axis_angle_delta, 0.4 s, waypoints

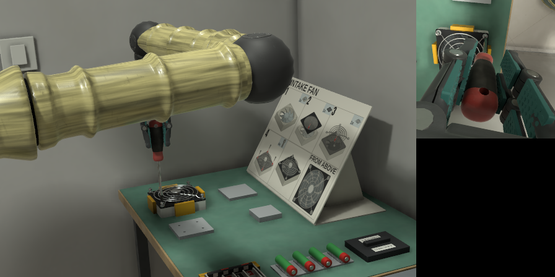R 667 151 207, 0 1 -100, -88 47 0, 31. Base. Camera -109 -1119 631, 57 78 -28, 80 -60 -6

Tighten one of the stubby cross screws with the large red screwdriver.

position: 0.2 0.0 -0.1; rotation: 0.00 -0.01 1.00 47.1; gripper: 0.0
base: 0.0 0.0 0.0
